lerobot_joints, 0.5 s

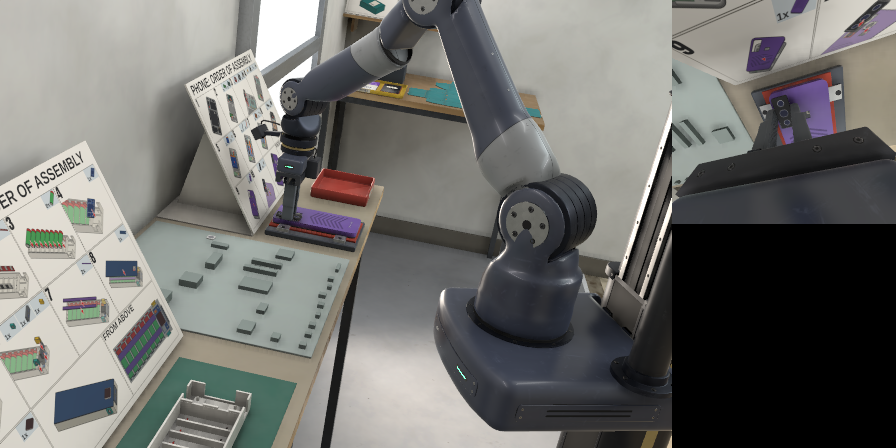R joints 52 47 79 0 54 -32, 369 -396 38, 0 0 -100, -34 -94 0, 21. Torso joints 525. Base. Camera 589 927 584, -21 -90 -39, -98 17 14
{"j1.pos": 52.1, "j2.pos": 47.4, "j3.pos": 78.9, "j4.pos": 0.3, "j5.pos": 53.6, "j6.pos": -32.2, "grip.pos": 19, "t1.pos": 524.9, "forward.pos": 0.0, "left.pos": 0.0, "turn_left.pos": 0.0}

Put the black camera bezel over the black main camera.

{"j1.pos": 52.0, "j2.pos": 47.6, "j3.pos": 79.0, "j4.pos": 0.3, "j5.pos": 53.1, "j6.pos": -32.1, "grip.pos": 15, "t1.pos": 524.9, "forward.pos": 0.0, "left.pos": 0.0, "turn_left.pos": 0.0}
